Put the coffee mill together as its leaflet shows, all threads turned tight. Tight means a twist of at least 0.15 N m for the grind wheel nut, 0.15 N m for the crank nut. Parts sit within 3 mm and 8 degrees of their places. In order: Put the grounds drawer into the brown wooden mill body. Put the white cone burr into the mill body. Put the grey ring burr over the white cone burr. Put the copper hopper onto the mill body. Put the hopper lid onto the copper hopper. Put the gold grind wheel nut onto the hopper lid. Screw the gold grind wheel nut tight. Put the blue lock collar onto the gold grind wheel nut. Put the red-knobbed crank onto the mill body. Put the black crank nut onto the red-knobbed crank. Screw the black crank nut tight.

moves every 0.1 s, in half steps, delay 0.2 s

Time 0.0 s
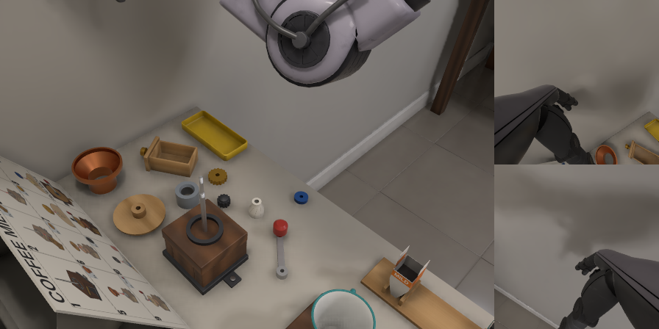C545 R610574539500600500431500572096t515488623i526605624m505606625r484606622l460602603e691477506 L445576419500600500569500428096t515512623i526395624m505394625r484394622l460398603e520564358

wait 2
Lr501511501l501502501
Lr504542494l505524507
Lr505562467l511553495
Lr503549448l512559467
Lr501520459l507536454
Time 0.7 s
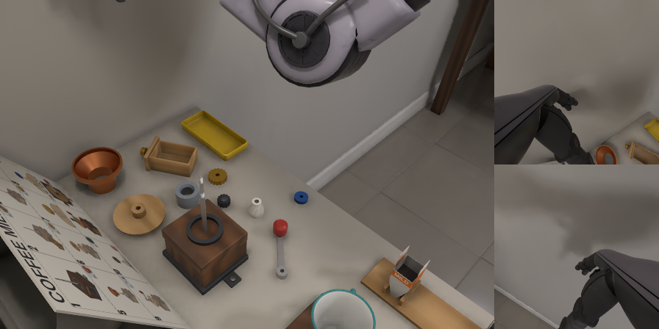C545 R610574539500600500431500572096t515488623i526605624m505606625r484606622l460602603e691477506 L445576419500600500569500428096t515512623i526395624m505394625r487426619l464415609e520564358

Lr500503481l501508467
Lr500501493l499498486
Lr500500495l500499494
L509512496500502500500t500496501i500503501m500504500
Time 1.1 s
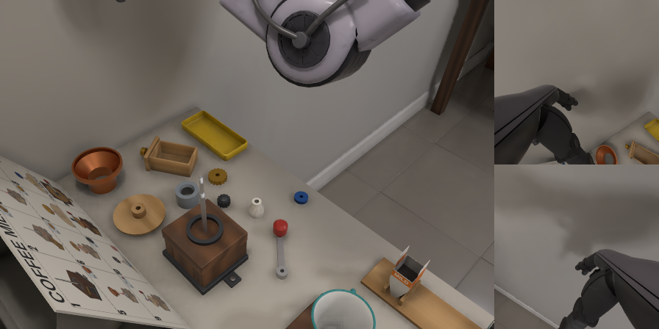C545 R610574539500600500431500572096t515488623i526605624m505606625r484606622l460602603e691477506 L445576419500600500569500428096t515512623i526395624m505394625r489460571l473463564e520564358

L523534490500506500500t500493501i499507501m500507500
L539556482500510500500t500491501i499510501m500510500
L550568479500512500500t500490500i499510500m500510500
L556578475500514500500t500490500i499509500m500511500
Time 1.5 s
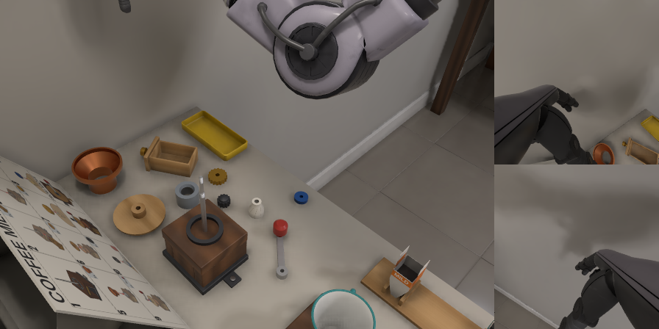C545 R610574539500600500431500572096t515488623i526605624m505606625r484606622l460602603e691477506 L450583417500600500566500425088t515505624i525403626m505401625r489460566l473462560e523568352

L556578475501514498500t500490500i499509500m500511500
L557580473501514498500t500490500i499510500m500511500
L554578474500514500500t500494500i499510500m500506500
L556580475500514500500t500495500i500503500m500505500
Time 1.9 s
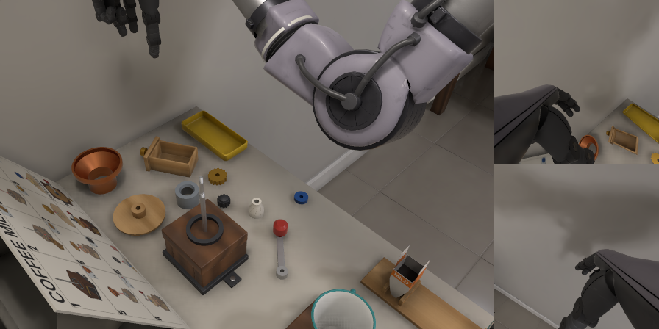C545 R610574539500600500431500572096t515488623i526605624m505606625r484606622l460602603e691477506 L461598412500600500559500419066t515494624i524413626m505414625r489460566l473462560e531572342

L556580475500514500500t500496500i500503500m500504500
L556580475500512500500t500496500
L554578474501512498500t500496500i500504500
L557580473501514498500t500486499i499508499m500507499r500500497l500500498
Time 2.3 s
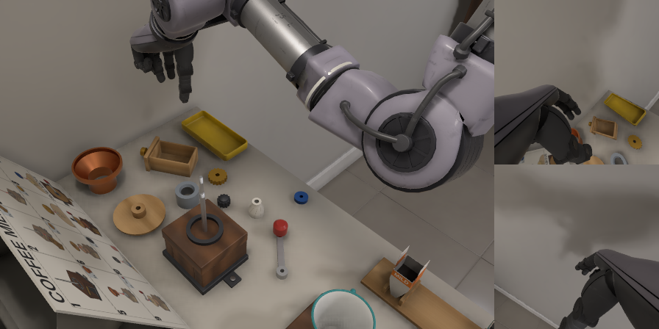C545 R610575539500600500431500572096t515488623i526605624m505606625r484606622l460602603e691477507 L473615406500600500550500413052t515487624i523420626m505421625r489460566l473462560e543576332

L557580473500514500500t500499500i500501500m500501500r500500499l500500499
L558580476500514500500i500497500m500499500r500500501l500500501
L556578475500514500500l500500501
L554578474500514500500
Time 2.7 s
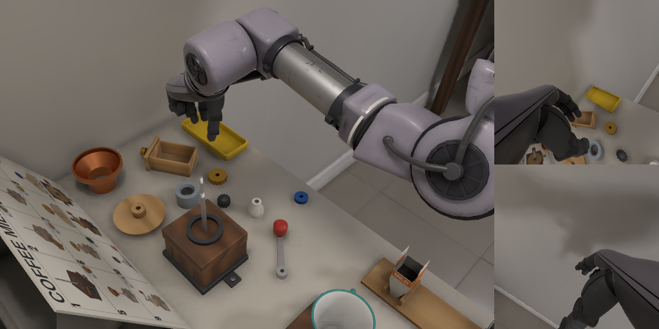C545 R610574539500600500431500572096t515488623i526605624m505606625r484606622l460602603e691477506 L486633401500600500541500409041t515480624i523425626m505424625r489460565l473462558e554579326

L556580475500514500500m500499500
L553574476500512500500
L548568478500512500500
L542556481500510500500
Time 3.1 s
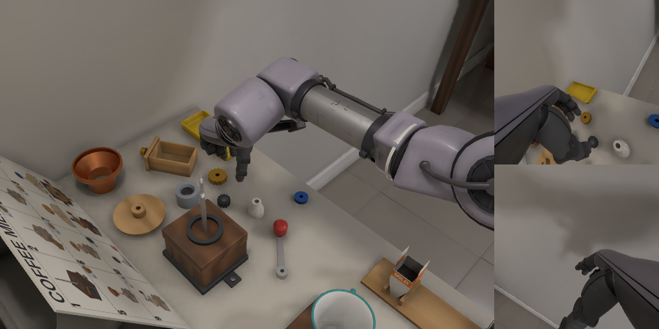C545 R610574539500600500431500572096t515488623i526605624m505606625r484606622l460602603e691477506 L498650395500600500531500405048t515484624i523421626m505422625r489460566l473462559e564580324

L533546485500508500500
L521530491
L506512497500502500500
L500500500
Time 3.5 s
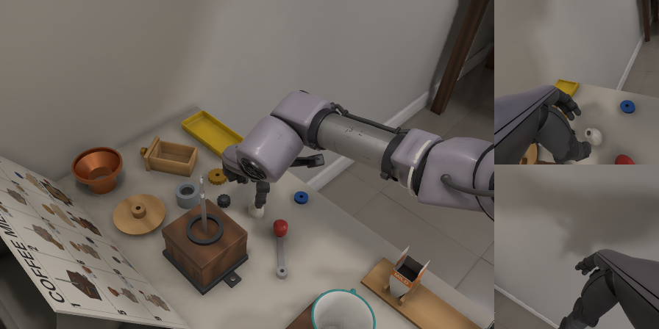C545 R610575539500600500431500572096t515488623i526605624m505606625r484606622l460602603e691477506 L506662392500600500524500403048t515484624i523421626m505422625r489460566l473462559e570581324

hold
hold
L500508500
L501522498501500498500i500501500
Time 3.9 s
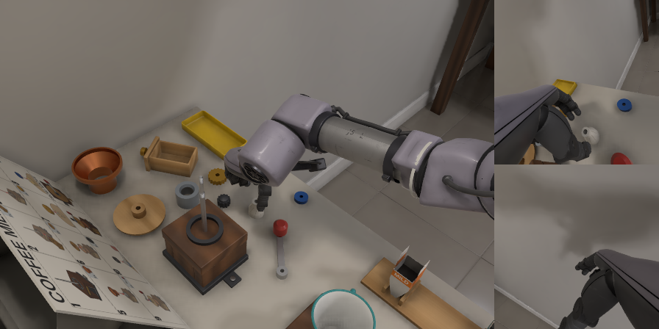C545 R610574539500600500431500572096t515488623i526605624m505606625r484606622l460602603e691477506 L507662391500600500524500403048t515484624i523421626m505422625r489460566l473462559e570581324

L501528498t500496500i500504500m500504500
L501524498t500495500i499505500m500505500
L500516500t500495500i499505500m500505500
Lt500496500i499506500m500505500
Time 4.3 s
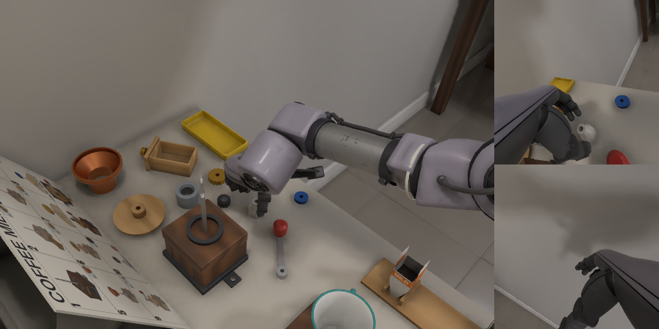C545 R610574539500600500431500572096t515488623i526605624m505606625r484606622l460602603e691477506 L507667391500600500524500403044t515483624i523424626m505424625r489460566l473462559e569582326

L500500500t500496500i499506500m500505500
Lt500496500i499506500m500505500
Lt500496500i499506500m500505500
Lt500496500i499506500m500505500
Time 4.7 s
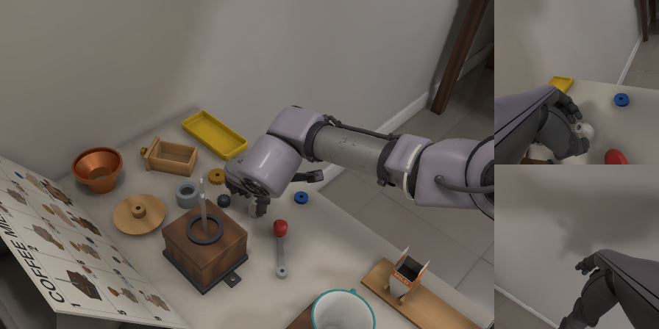C545 R610574539500600500431500572096t515488623i526605624m505606625r484606622l460602603e691477506 L507668391500600500524500403031t515477624i522431626m505430625r489460566l473462559e569582327

Lt500496500i499506500m500505500
Lt500496500i499506500m500505500
Lt500495500i499506500m500505500
Lt500495500i499507499m500505500
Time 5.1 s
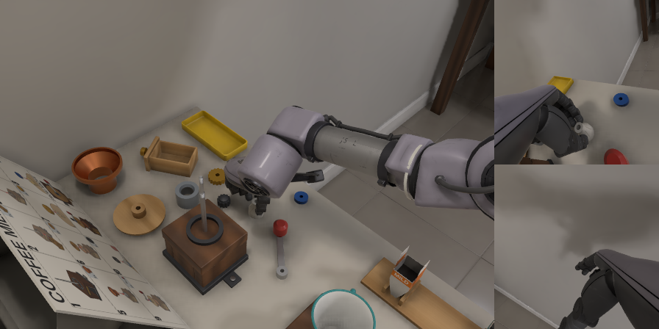C545 R610574539500600500431500572096t515488623i526605624m505606625r484606622l460602603e691477506 L507668391500600500524500403020t515472624i522439626m505437625r489460566l473462559e569582327

Lt499500500i500502499m500505500
Lm500505500
Lm500505500
Lt500499500m500503500
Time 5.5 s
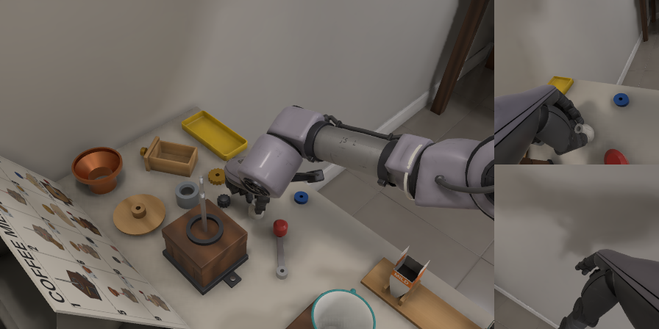C545 R610574539500600500431500572096t515488623i526605624m505606625r484606622l460602603e691477506 L507668391500600500524500403014t515471625i521442626m505443625r489460566l473462559e569582327

Lt501493499i500503500m500501499r500500499
Lt501488497i500504499m500502498r500500497l500500498
Lt501490498
Lt501490498i500505498m500505498r500500497l500500497
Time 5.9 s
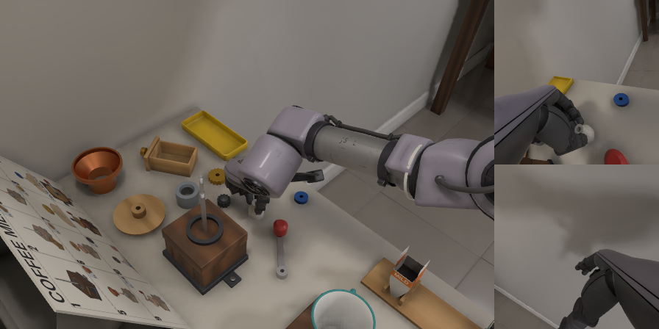C545 R610575539500600500431500572096t515488623i526605624m505606625r484606622l460602603e691477506 L507668391500600500524500403012t515471625i521443626m505445626r489460566l473462559e569582327

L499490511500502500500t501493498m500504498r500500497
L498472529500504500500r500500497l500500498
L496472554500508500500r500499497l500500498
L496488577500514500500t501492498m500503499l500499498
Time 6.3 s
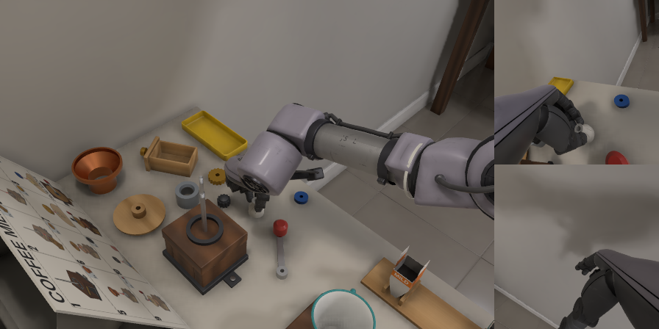C545 R610575539500600500431500572096t515488623i526605624m505606625r484606622l460602603e691477506 L507666392500600500523500403011t515470625i521443625m505445625r489460562l473462556e569582327

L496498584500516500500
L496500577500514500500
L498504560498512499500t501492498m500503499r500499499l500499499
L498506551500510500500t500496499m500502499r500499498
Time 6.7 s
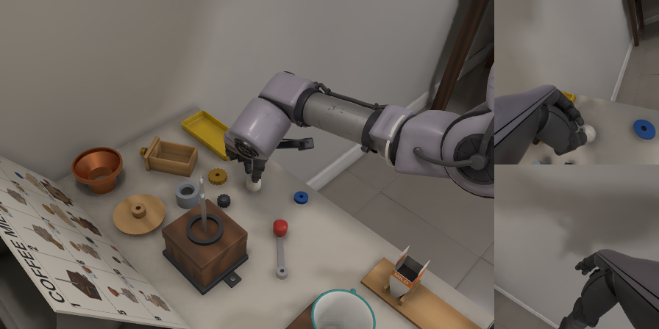C545 R610574540500600500431500572096t515488623i526605624m505606625r484606622l460602603e691477507 L506664409500600500513500401004t515465623i521446624m505447625r488459559l473462554e568585339

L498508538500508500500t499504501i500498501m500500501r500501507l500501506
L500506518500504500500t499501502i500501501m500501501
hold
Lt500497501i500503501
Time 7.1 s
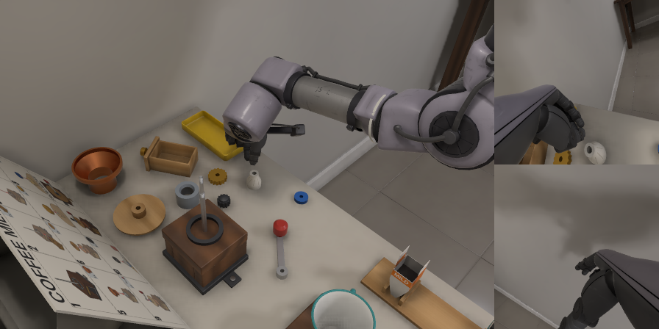C545 R610574539500600500431500572096t515488623i526605624m505606625r484606622l460602603e691477507 L505665418500600500506500400001t515463623i521446624m505448625r489460562l473462557e565586351

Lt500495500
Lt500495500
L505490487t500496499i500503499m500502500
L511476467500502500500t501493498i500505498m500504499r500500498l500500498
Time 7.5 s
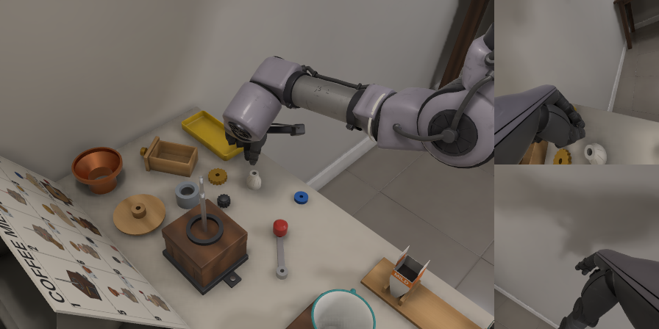C545 R610574539500600500431500572096t515488623i526605624m505606625r484606622l460602603e691477506 L506665419500600500506500400000t515460625i521448626m505449625r489460566l473462559e565586351

L519482438500504500500t501494498m500503499r500500497
L524494416500504500500t501497499i500502499m500501499l500500498
L530502400500504500500t500501499i500498500m500496500r500500499
L529502398500506500500t500512500i501487501m500485501r500500501l500500501
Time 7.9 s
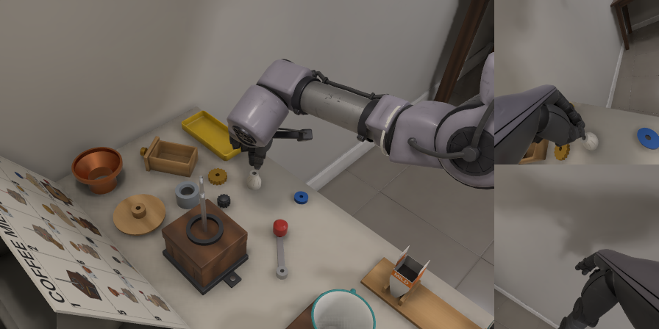C545 R610574539500600500431500572096t515488623i526605624m505606625r484606622l460602603e691477506 L508662409500600500504500400000t515459624i521449626m505451625r489460564l473462558e567585343

L527502406t500520500i502480500m500481501r500500503l500500502
L526502412500504500500t500519500i502484500m500480500
L521502430500504500500i501488499
L515502447501504498500t500505500
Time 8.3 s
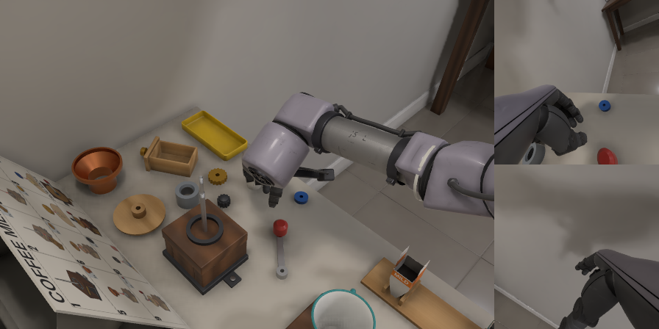C545 R610575539500600500431500572096t515488623i526605624m505606625r484606622l460602603e691477506 L515662388500600500501500400025t515473624i522434626m505434626r489460565l473462559e570580322

L507502470
L504502488
hold
L500500500
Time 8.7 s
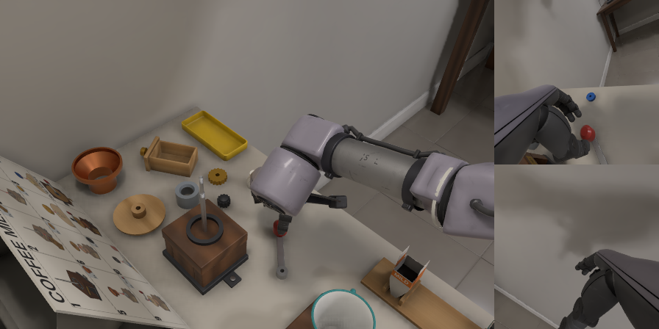C545 R610575539500600500431500572096t515488623i526605624m505606625r484606622l460602603e691477506 L518662378500600500499500400041t515481624i523425625m505425625r489460566l473462559e570575310

Lt500498500i500501500m500501500
L500510500t500496500i500504500m500504500
L500522500499500502500t500495500i500502500m500502500
L500526500t500499500
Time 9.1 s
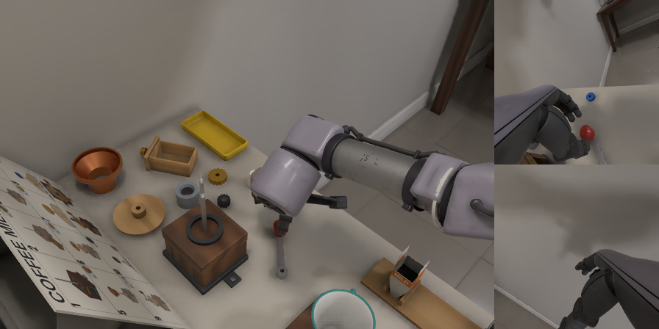C545 R610575539500600500431500572096t515488623i526605624m505606625r484606622l460602603e691477506 L518663378500600500499500400040t515480624i523426625m505426625r489460566l473462559e570575310

L500524500t500498500i500502500m500502500
L498520499t500496500i500505500m500505500
L501518498
Lt500496500i500505500m500505500
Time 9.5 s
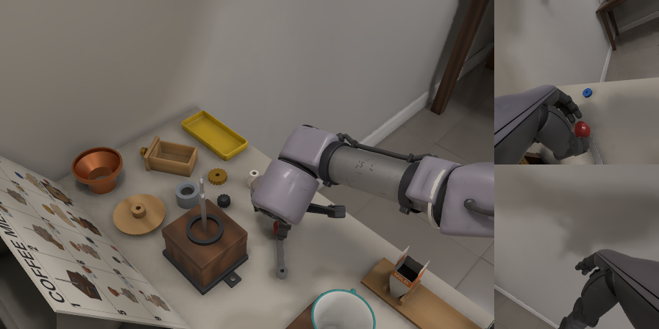C545 R610574539500600500431500572096t515488623i526605624m505606625r484606622l460602603e691477506 L518668378500600500499500400033t515477624i523429625m505429625r489460566l473462559e570576313

L500502500t500496500i500505500m500505500
Lt500496500i500505500m500505500
Lt500501500i500500499m500505500
Lt501495499i500503499m500502499
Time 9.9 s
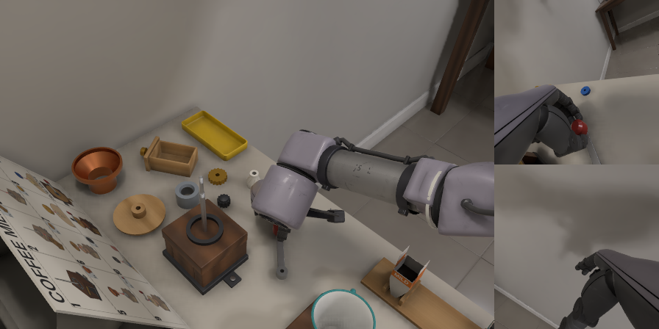C545 R610574539500600500431500572096t515488623i526605624m505606625r484606622l460602603e691477506 L518670377499600500499500400022t515472625i522435626m505436625r489460566l473462559e570577315

Lt501486496i500506498m500504497r500500497l500500498
Lt501483495i499507498m500505497
Lt501486496r500500497l500500497
Li499507498m500506498r500500497
L511486506t502486496l500500498
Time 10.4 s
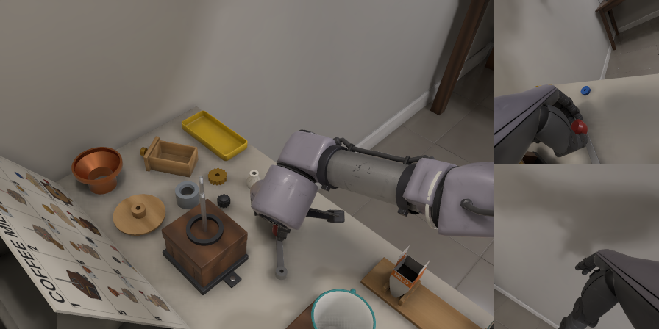C545 R610575539500600500431500572096t515488623i526605624m505606625r484606622l460602603e691477506 L518670377499600500499500400020t515471624i522436625m505436625r489460564l473462558e570577315

L525470513i499508498m500507498r500500497l500500498
L550476522r500499497l500500498
L567492531t502485496l500499498
L570500535m500507497r500499497l500499498
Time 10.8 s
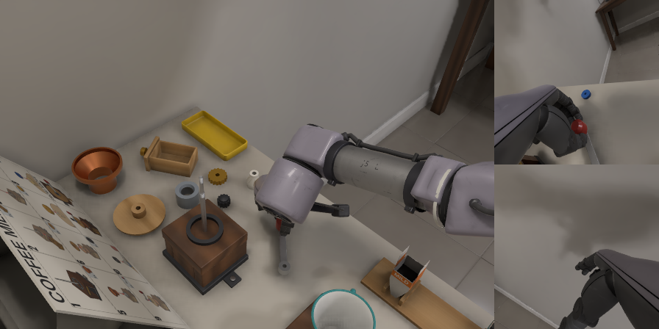C545 R610574539500600500431500572096t515488623i526605624m505606625r484606622l460602603e691477506 L520667379499600500499500400020t515471624i522436625m505436625r489460560l473462555e573577313

L558502528t502484495r500499498l500499498
L548504521498500499500i499509498
L540506519t502483495r500499499l500499499
L528510515i499509497m500508497
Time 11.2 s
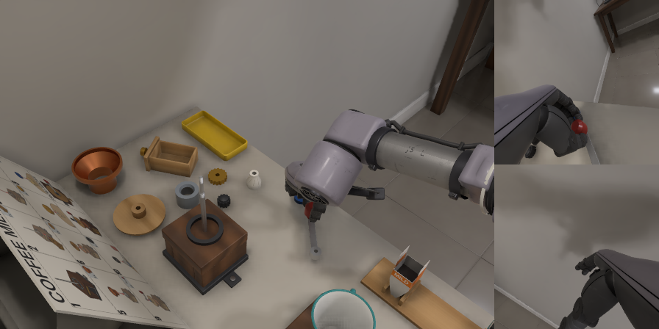C545 R610574539500600500431500572096t515488623i526605624m505606625r484606622l460602603e691477507 L534666385499600500499500400020t515471624i522436625m505437625r488458557l473461552e587578318

L520514508
L512516504t502482495
L504514502t502482494i499509497
L500510500i499510497
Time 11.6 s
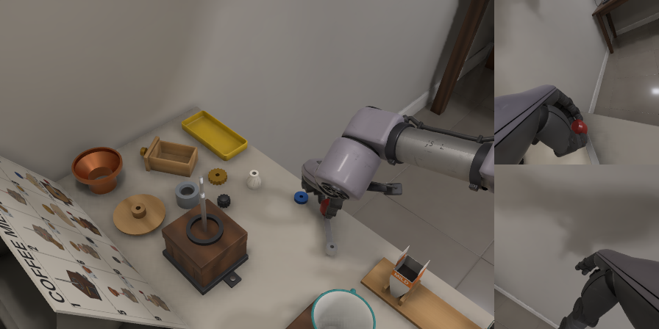C545 R610574539500600500431500572096t515488623i526605624m505606625r484606622l460602603e691477507 L541668388500600499499499400019t515471624i522436625m505437625r488457556l472460551e593579322

Lt502481494
hold
hold
L500500500t501489497i500506498m500505498
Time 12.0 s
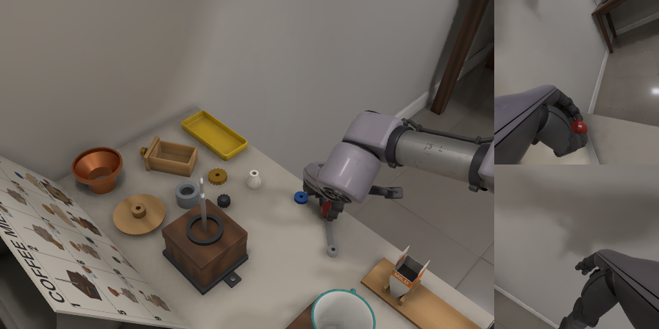C545 R610575539500600500431500572096t515488623i526605624m505606625r484606622l460602603e691477506 L541670389500600499499499400019t515471624i522436625m505437625r488457556l472460551e593579323

Lt500498500i500501500m500501500
Lt500501500i500499500m500499500
hold
Lt500500499i500499500m500499500
Lt500501500i500499500m500499500
